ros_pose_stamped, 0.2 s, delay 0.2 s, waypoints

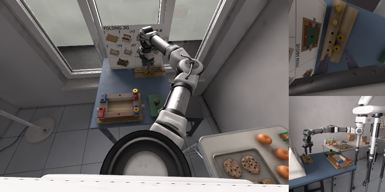R 887 4 87, 0 1 -100, -80 -59 0, 48. Base. Head 1 55. Camera 242 1 620, 58 1 -82, 2 -100 0
pose: {position: {x: 0.8865, y: 0.0045, z: 0.0875}, orientation: {x: -0.893, y: 0.450, z: 0.004, w: 0.003}}
gripper: {position: 0.0475}
base: {forward: 0.0000, left: 0.0000, turn_left: 0.000}
head: {pan: 0.022, tilt: 0.958}

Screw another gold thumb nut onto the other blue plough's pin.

pose: {position: {x: 0.8876, y: 0.0045, z: 0.0809}, orientation: {x: -0.893, y: 0.450, z: 0.001, w: 0.002}}
base: {forward: 0.0001, left: 0.0001, turn_left: 0.000}
